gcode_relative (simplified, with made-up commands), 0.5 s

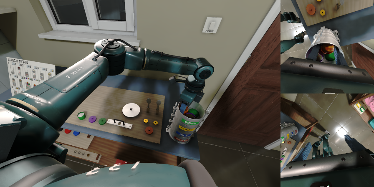R 281 -381 380, 0 1 -100, -48 -88 -1, 110. L 500 -27 205, 1 0 -100, 95 -32 0, 47. Base. Head 23 43. Camera 106 32 613, 67 29 -68, 39 -92 0

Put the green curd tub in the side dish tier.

T2 G91 G1 X-2.0 Y7.9 Z60.3 A-0.2 B0.4 C-0.4 S58.1
